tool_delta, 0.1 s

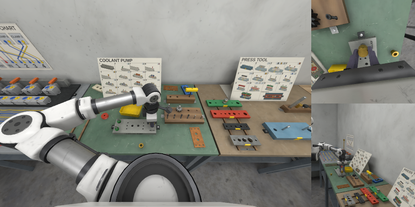R -20 512 309, 0 100 0, 4 0 -100, 28. Base. Head 0 49. Camera 576, 0 75 66, 100 0 0

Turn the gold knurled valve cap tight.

R500500500500500560472 B500500500
